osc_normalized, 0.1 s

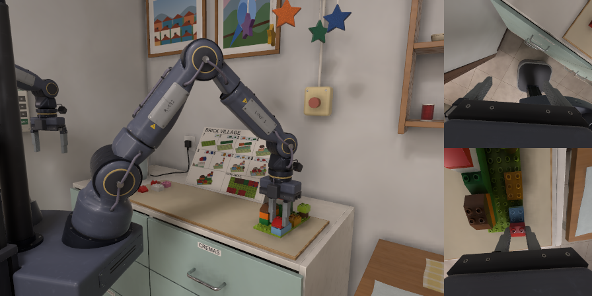R 257 -594 56, 0 0 -100, -49 -87 0, 30. L 358 259 213, 0 0 -100, 0 -100 0, 110. Base. Camera -544 -595 400, 96 21 -17, 21 -98 0

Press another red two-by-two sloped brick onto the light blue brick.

[-0.002, 0.004, -0.023, 0.000, 0.000, 0.000, 0.99, -0.002, 0.004, 0.000, 0.000, 0.000, 0.000, -1.00, 0.000, 0.000, 0.000]
